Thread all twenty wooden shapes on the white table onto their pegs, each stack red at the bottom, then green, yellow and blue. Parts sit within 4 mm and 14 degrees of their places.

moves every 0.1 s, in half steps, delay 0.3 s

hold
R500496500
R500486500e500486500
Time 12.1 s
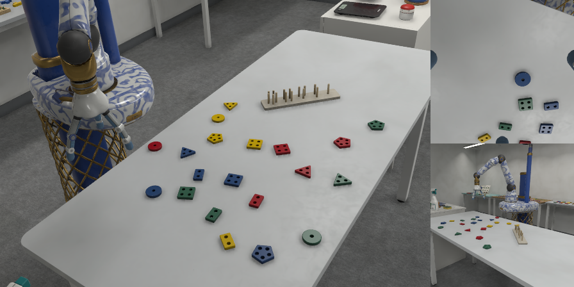C534 R418653487500600500576500566142t500418647i571541647m429541647e410546554

R500478500e500476500
R500482500e502478498
hold
R500498500
hold
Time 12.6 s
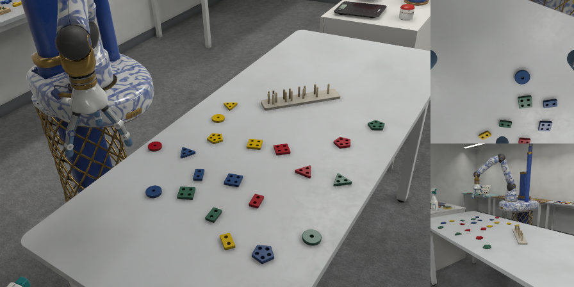C534 R418650487500600500575500566142t500418647i571541647m429541647e410543554

hold
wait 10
R502496500500510500500t500505500i496498500m504498500
R504492498500520500500t500510500i491495500m509495500
R509494495500530500500t500511500i490494500m510494500
R515498490500536500500t500510500i491495500m509495500
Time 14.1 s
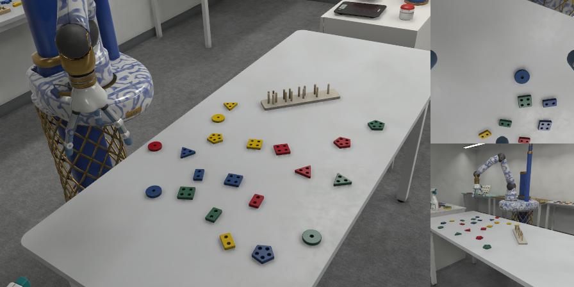C534 R418649487500600500576500565142t500418647i571541647m429541647e410542554

R520500485500538500500t500507500i491495500m509495500
R524500485500538500500t500506500i491495500m509495500
R530500482500540500500t500505500i491495500m509495500
R533500478500540500500t500506500i491495500m509495500
R537500475500538500500t500507500i491494500m509495500
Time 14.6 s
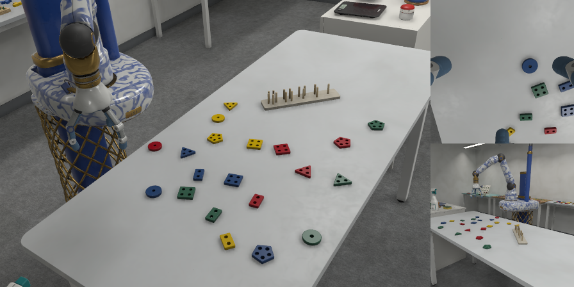C534 R421648484500600500592500540114t500434647i556532647m444532647e413543553

R539500475500538500500t500508500i491494500m509494500
R539500475500538500500t500508499i490494498m510494498
R539500475500540500500t500508500i490494494m510494494
R539500473498540498500t500508500i495498498m506497497e535524490
R539500475498538498500t500509500i496498495m504498495
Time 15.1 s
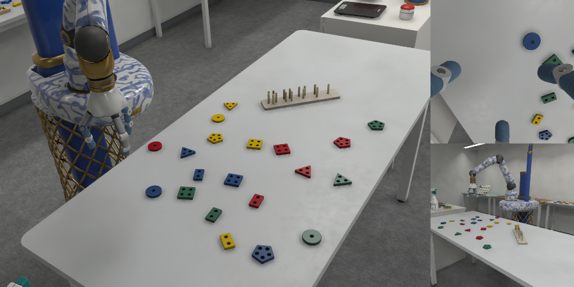C534 R430648479500600500600500508090t500443647i544525647m456525647e420547550

R539500475500538500500t500511494
R539500475500538500500t500503499i494497497m505497497
R539500475500540500500t500512498i484491493m515491493
R539500475500540500500t500503496i500500499m500500499
R539500473500538498500t500506498i496498499m504498499
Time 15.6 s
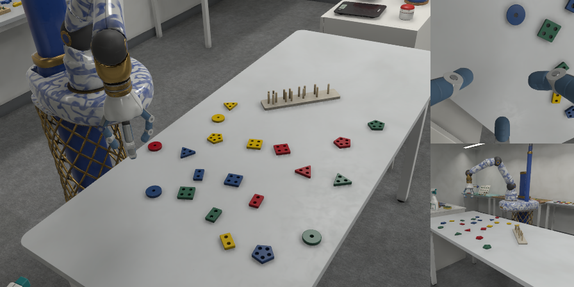C534 R442648472500600500595500469062t500459644i533519640m467519640e429554546

R539502473498538498500t500511495i492495496m509495496
R539514475498540500500t500498498i506503501m495503501
R539530475500540500500m492505502
R539554475500538498500
R539576475498538498500
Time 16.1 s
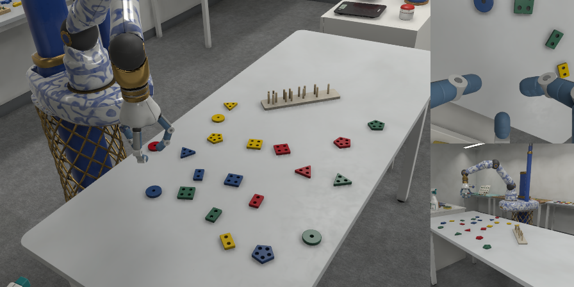C534 R452649465500600500578500437038t500470640i522513636m478513636e436562541

R537588475498538500500e533572472
R535592475500540500500e529576474
R532592480500540498500e523574473
R526592483498538498500
R520590485498538498500
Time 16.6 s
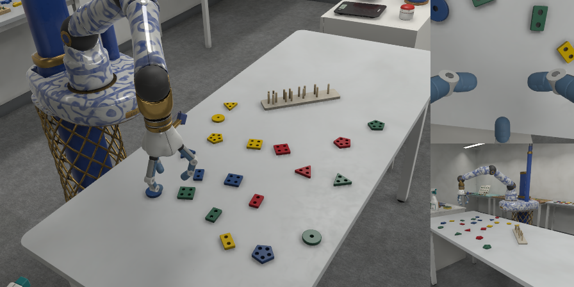C534 R463666459499600500551501414059t500462639i533519639m468519639e444577534

R515584490498538498500
R511566493498532498500
R507544495498524500500
R502522498500514500500
hold
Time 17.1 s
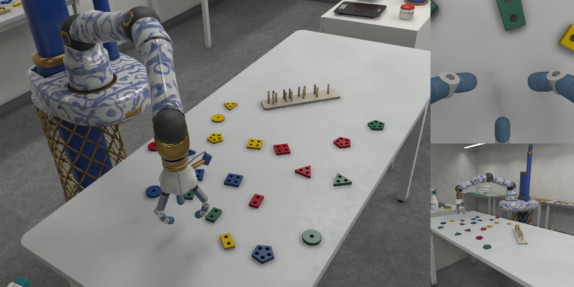C534 R469690455500600500517500402059t500462639i533519639m468519639e448596528

hold
hold
hold
hold
B500503500
B501508500
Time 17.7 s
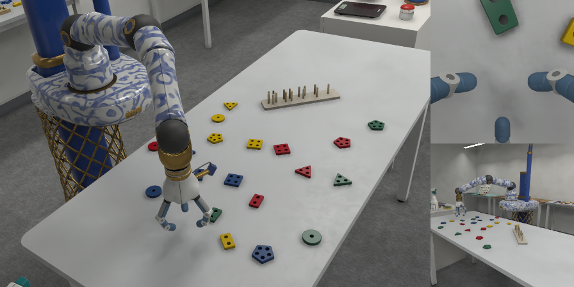C534 R470694455500600500509500400059t500462639i533519639m468519639e448601526

B502515500
B502521500
B502527500
B503532500
B504537500
B504542500
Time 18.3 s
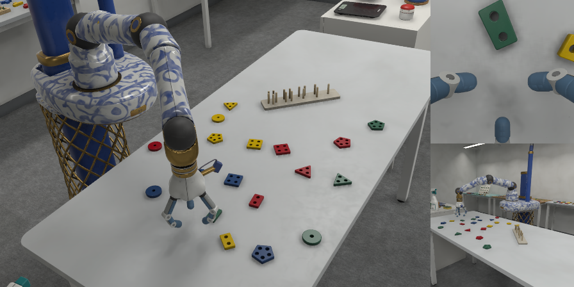C534 R474694458500600500509500400059t500462639i533519639m468519639e453601530

B504547500
B505551500
B506554500
B506557499
B506560499
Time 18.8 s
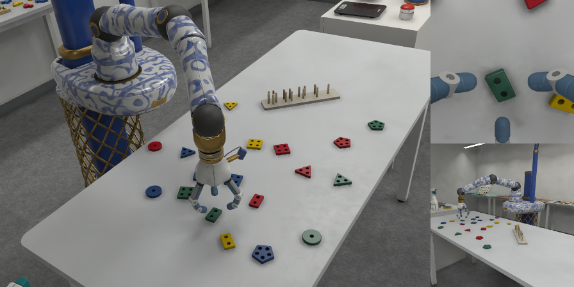C534 R491694470500600500509500400059t500462639i533519639m468519639e470601542

B506563500
B506564500
B506565500
B506565500
B506564500
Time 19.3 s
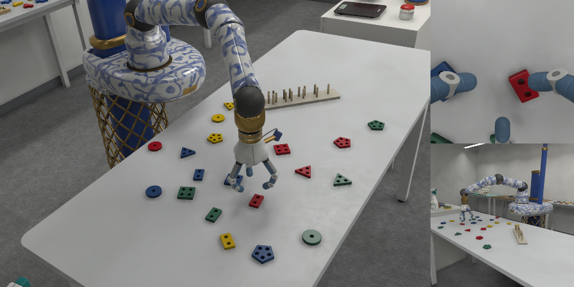C534 R516694488500600500509500400059t500462639i533519639m468519639e495601560

B506563500
B506562500
B506560499
B506557499
B505554500
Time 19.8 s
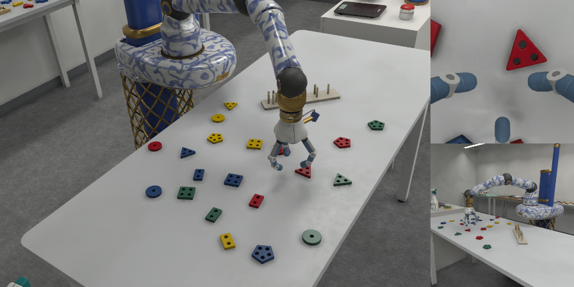C534 R544694508500600500509500400059t500462639i533519639m468519639e522601580

B505550500
B505546500
B504542500
B503537500
B503531500
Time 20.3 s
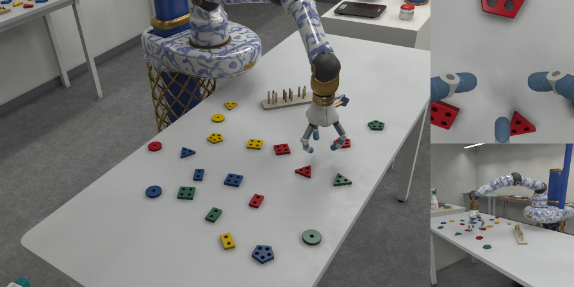C534 R568694525500600500509500400059t500462639i533519639m468519639e547601597

B503525500
B502520500
B501514500
B501508500
hold
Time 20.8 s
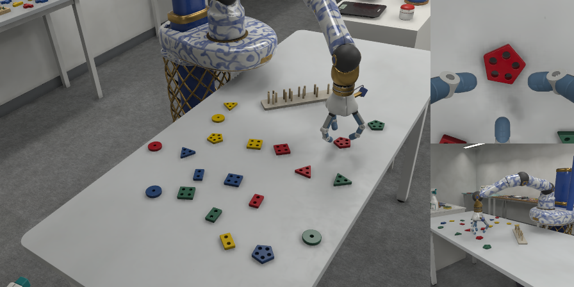C534 R583694536500600500509500400059t500462639i533519639m468519639e562601608

hold
hold
hold
hold
R500510500
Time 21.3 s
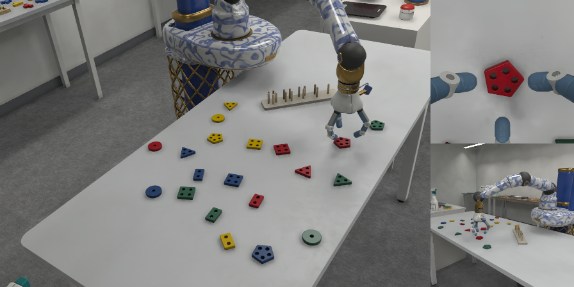C534 R586694538500600500509500400059t500462639i533519639m468519639e565601610

R502520502
R502530502
R500532502
R500532500
R500524500
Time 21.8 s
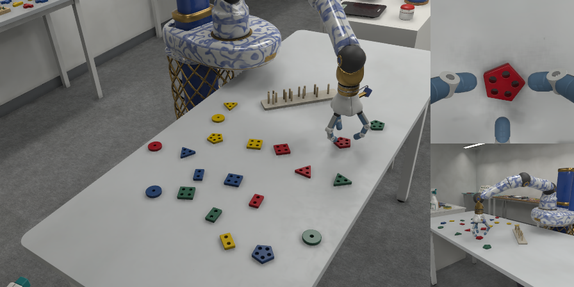C534 R587697538500600500509500400059t500462639i533519639m468519639e565602610

R500514500
hold
hold
R500512500t500504496i495497494m504497494
R498518500t500509494i493496494m507496494
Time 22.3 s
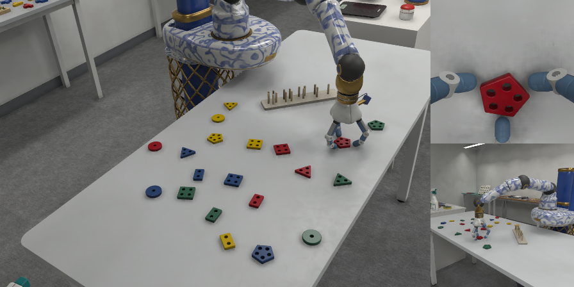C534 R587703538500600500509500400059t500462639i533519639m468519639e565606609

R498518498t500513495i489494495m510494495
Rt500509498i495497498m505497498
Rt500502502i500500499m500500499
R500508500t500498504i495498498m505497498
Rt500502502i491495495m509495495
